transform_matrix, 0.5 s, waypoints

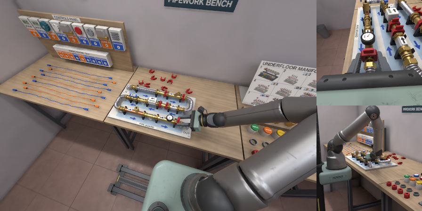R 372 140 78, 1 87 -49, 100 -1 0, 39. Base. Camera 3 170 708, 57 16 -81, 27 -96 0
matrix: 0.007 1.000 0.008 0.372 0.495 -0.010 0.869 0.140 0.869 -0.002 -0.495 0.078; gripper: 0.039
base: 0.000 0.000 0.000

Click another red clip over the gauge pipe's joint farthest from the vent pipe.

matrix: 0.007 1.000 0.008 0.371 0.499 -0.011 0.867 0.140 0.867 -0.002 -0.499 0.049; gripper: 0.029
